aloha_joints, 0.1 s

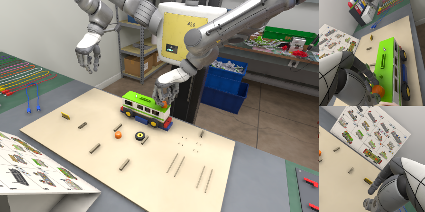R joints 117 89 -112 136 -113 58 -102, 471 -263 185, 0 0 -100, 100 0 0, 3, tips 16 37 134, 17 65 135, 7 47 80, -11 44 71. L joints 120 60 -121 129 -115 22 -127, 453 83 136, 4 2 -100, -55 83 -1, 12, tips 16 -35 134, 26 -67 136, 6 -61 135, -11 -47 60. Torso joints 650. Base. Camera 943 293 505, -73 -34 -59, -47 88 6
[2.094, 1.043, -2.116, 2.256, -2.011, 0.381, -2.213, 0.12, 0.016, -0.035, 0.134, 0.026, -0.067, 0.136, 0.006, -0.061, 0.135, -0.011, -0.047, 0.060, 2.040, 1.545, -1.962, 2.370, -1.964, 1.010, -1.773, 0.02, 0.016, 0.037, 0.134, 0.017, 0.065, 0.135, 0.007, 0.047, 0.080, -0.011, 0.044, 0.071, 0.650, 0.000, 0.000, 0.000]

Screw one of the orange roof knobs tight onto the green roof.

[2.112, 1.031, -2.161, 2.237, -1.951, 0.324, -2.255, 0.10, 0.016, -0.034, 0.134, 0.026, -0.068, 0.136, 0.006, -0.062, 0.135, -0.011, -0.047, 0.060, 2.040, 1.545, -1.962, 2.370, -1.964, 1.009, -1.773, 0.03, 0.017, 0.037, 0.134, 0.017, 0.065, 0.135, 0.007, 0.047, 0.080, -0.011, 0.044, 0.071, 0.650, 0.000, 0.000, 0.000]
